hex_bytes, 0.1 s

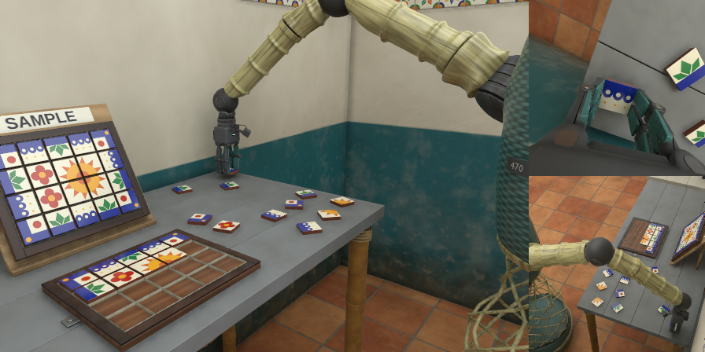R -131 372 1388, 0 100 0, -52 0 -86, 49. Base. Camera 410, 0 28 96, 100 1 0

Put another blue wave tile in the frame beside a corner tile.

8758E67898127DF769A12800800800
